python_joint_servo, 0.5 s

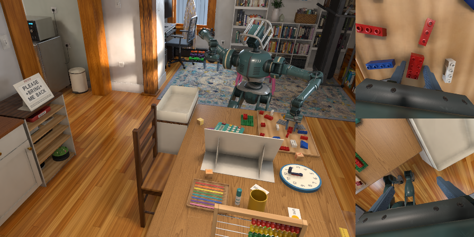R joints -7 129 31 122 -47 85 -136, 321 -266 1054, 0 0 -100, 0 -100 0, 110. L joints 100 72 -122 90 -87 68 20, 433 457 767, -1 0 -100, 5 -100 0, 45. Torso joints 302. Base. Camera 2262 609 1768, -74 -46 -49, -53 85 1
right.servo_j([-0.130, 2.255, 0.540, 2.132, -0.817, 1.477, -2.379])
right.gripper.move(0.110)
left.servo_j([1.751, 1.257, -2.126, 1.578, -1.512, 1.193, 0.347])
left.gripper.move(0.045)
torso.move(0.302)
base.move(0.000, 0.000, 0.000)

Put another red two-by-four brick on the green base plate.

left.servo_j([1.748, 1.255, -2.126, 1.576, -1.512, 1.191, 0.346])
left.gripper.move(0.020)
